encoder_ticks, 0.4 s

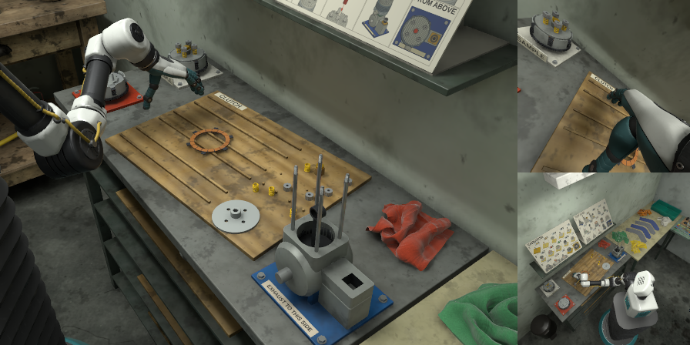R joints 10 21 98 -8 -84 50, 466 -420 90, 1 0 -100, 64 -77 0, 96, tips 15 -23 117, 21 117 118, 4 117 119, -13 118 115, -28 112 97. Torso joints 449. Base. Camera -695 -684 759, 79 3 -61, 4 -100 0
2165,2282,3165,1961,1094,2617,96,15,-23,117,21,117,118,4,117,119,-13,118,115,-28,112,97,449,0,0,2048

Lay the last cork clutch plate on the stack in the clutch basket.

2047,2427,3170,2036,1121,2810,96,15,-24,117,21,117,118,4,117,119,-13,118,115,-28,114,95,449,0,0,2048
